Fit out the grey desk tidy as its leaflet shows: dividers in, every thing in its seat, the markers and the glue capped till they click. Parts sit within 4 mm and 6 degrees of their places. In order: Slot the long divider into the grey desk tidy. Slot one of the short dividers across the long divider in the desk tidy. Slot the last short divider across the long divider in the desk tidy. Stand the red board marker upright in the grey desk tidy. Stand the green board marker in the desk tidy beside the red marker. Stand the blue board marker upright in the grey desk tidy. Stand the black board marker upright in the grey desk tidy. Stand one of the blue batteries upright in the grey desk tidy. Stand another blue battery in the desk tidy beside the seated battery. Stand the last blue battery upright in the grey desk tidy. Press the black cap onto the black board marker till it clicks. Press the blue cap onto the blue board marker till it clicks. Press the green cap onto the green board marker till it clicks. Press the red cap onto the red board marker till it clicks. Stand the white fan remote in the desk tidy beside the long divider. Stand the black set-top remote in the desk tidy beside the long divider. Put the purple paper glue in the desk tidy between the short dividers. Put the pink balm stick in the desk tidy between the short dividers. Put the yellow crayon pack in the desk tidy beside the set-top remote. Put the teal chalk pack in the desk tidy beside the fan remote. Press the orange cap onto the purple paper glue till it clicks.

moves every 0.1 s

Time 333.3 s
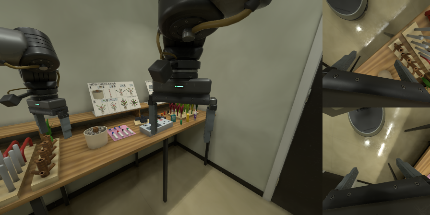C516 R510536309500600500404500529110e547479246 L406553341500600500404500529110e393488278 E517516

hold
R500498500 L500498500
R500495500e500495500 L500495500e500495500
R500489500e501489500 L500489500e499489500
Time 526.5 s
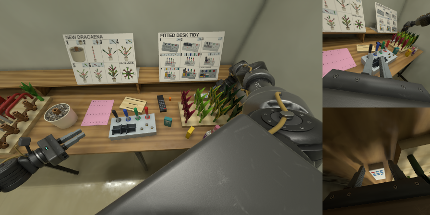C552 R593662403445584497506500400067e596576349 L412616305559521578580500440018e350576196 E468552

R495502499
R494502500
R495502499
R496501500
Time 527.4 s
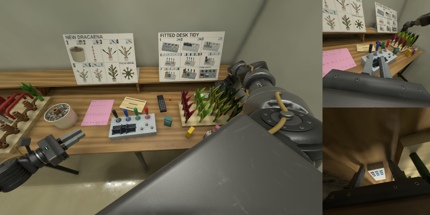C552 R591663403445584497506500400067e596576349 L413616305559521578580500440018e350576196 E468552

L492475513
L487459522
L484450526
L483445529
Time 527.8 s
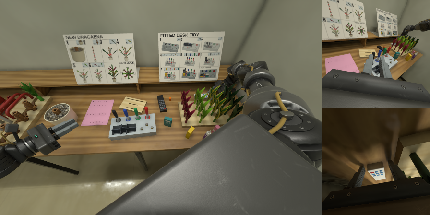C552 R591663403445584497506500400067e596576349 L408603312559521578580500440018e349569199 E468552

L483447528
L487457522
L491470515
L495485507
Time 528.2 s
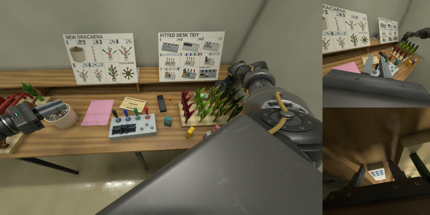C552 R591663403445584497506500400067e596576349 L403585321559521578580500439018e348562205 E468552

hold
hold
hold
hold
R500500500500500500460
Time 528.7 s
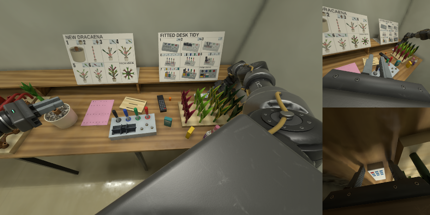C552 R591663403445584497506500400067e596576349 L402584322559521578580500440018e348561205 E468552

R500500500500500500460
R500500500500500500460
R500500500500500500460
R500500500500500500490
R500500500500500500490
R501499500500500500490
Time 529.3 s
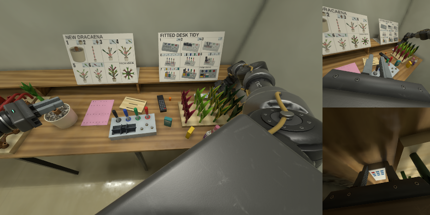C552 R591663403445583497506500400045e596576349 L402584322559521578580500440018e348561205 E468552

R507497500
R513494501
R516490501500500499500
R515487501500500497500
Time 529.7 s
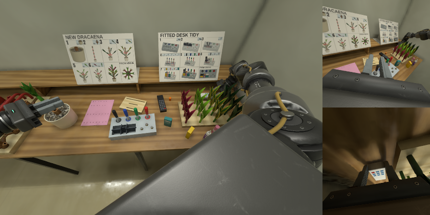C552 R595661403446584497506500400045e596576349 L402584322559521578580500440018e348561205 E468552

R513482501500500495500
R509478501500500493500
R505473500500500495500
R503470499500500497500
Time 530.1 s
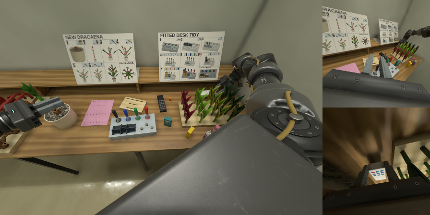C552 R599652404452588497506500400045e599567350 L402584322559521578580500440018e348561205 E468552

R501470499
R500470499
R499467500
R500461500
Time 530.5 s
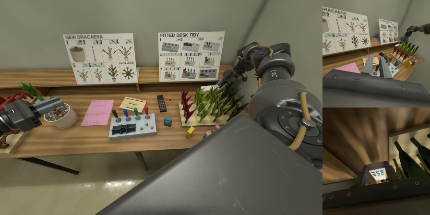C552 R599640404453588497506500400045e602557349 L402584322559521578580500440018e348561205 E468552

R499456500
R497455500
R488461501501498501500
R476471502502496502500e511479493
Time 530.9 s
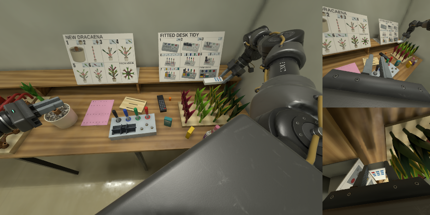C552 R598623404453588498507501400045e602547349 L402584322559521578580500440018e348561205 E468552

R459479499503493504500
R445481496503490505500
R437483490503488504500
R433485486502486503500
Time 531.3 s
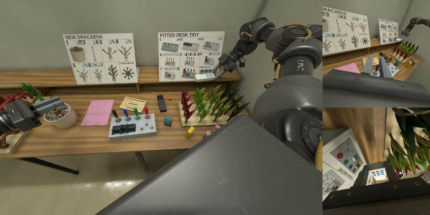C552 R578615402449586495519505402045e608543344 L402583322559521578580500440018e347561205 E468552

R434487482501485503500
R435488479500484503500
R435489476500484502500
R437490474500484501500e484491510
